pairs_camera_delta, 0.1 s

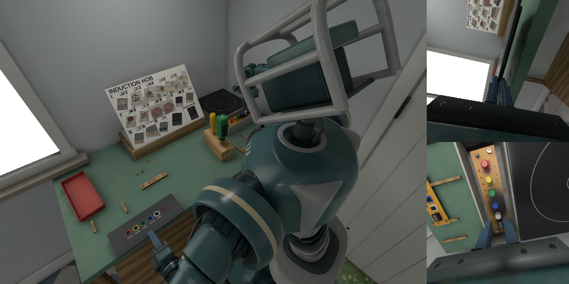R 191 -205 1189, 2 74 67, -63 -51 58, 24. L -213 323 722, -64 -49 60, 4 75 66, 4. Base. Camera 1488, -3 -74 -67

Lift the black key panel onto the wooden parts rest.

R: position x=+0 y=+9 z=+8 | L: position x=-3 y=+4 z=+6 rotation rx=+0.4 ry=+0.0 rz=+0.4 grip=-4 | base forward=+0 left=+0 turn_left=+0.0
